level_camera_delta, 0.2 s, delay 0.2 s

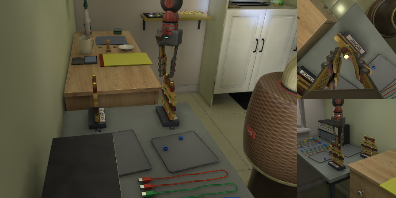R 90 403 1018, 0 100 0, 88 0 -48, 26. Base. Camera 1384, 1 46 89, 100 -3 0

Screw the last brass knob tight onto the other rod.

R507442498500500500540 B500500500
